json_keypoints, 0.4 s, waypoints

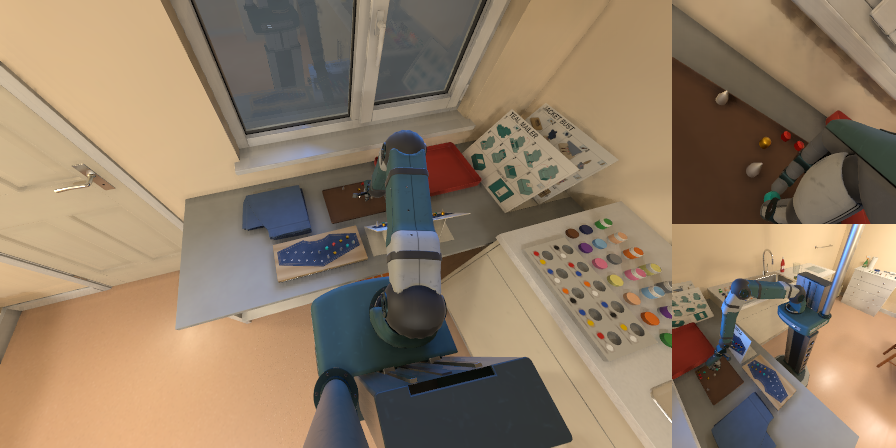R 650 -118 35, 0 0 -100, 97 -22 0, 2, tips 15 35 125, 16 58 126, 7 44 68. Base. Camera 7 160 933, 50 -9 -86, -19 -98 0
{"arm": {"points": [649.6, -117.9, 154.6, 639.4, -115.2, 34.6, 660.4, -120.0, 34.7], "thumb": [15.1, 34.5, 124.8], "index": [15.7, 58.4, 125.9], "middle": [6.5, 43.7, 68.3]}, "base": [0.0, 0.0, 0.000]}

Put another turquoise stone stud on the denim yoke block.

{"arm": {"points": [614.0, -71.9, 199.3, 603.8, -70.1, 79.4, 623.5, -73.2, 79.3], "thumb": [15.3, 40.6, 123.2], "index": [16.3, 51.3, 123.7], "middle": [6.4, 43.6, 68.6]}}
